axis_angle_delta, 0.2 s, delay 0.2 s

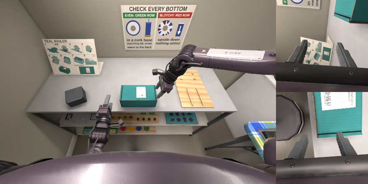R 504 -123 176, 0 31 -95, 100 0 1, 60. L 437 165 181, 98 -1 -18, -18 0 -98, 60. Base. Head 0 54. Camera 127 -1 706, 58 0 -82, 0 -100 0

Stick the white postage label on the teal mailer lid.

right position: -1.1 -7.3 2.5; rotation: -0.46 0.78 0.42 0.2
left position: 0.0 0.0 0.0
